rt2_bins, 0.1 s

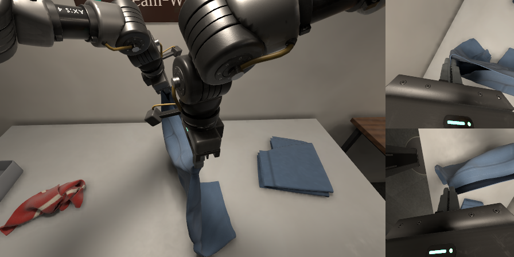R 398 -13 365, -1 0 -100, 96 27 0, 2. L 724 94 364, 50 -17 -85, -84 -34 -43, 2. Base. Head 0 42. Camera 134 0 706, 74 0 -67, 0 -100 0

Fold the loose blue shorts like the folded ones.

0 130 133 125 129 128 128 255 130 132 125 128 128 128 252 128 128 128 128 128
